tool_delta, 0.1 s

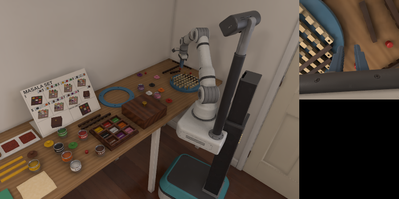R 322 902 1796, 0 100 0, -17 0 99, 19. Base. Camera 1859, 3 58 81, 100 -5 0

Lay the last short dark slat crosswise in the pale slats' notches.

R519539514499500471500 B500500500
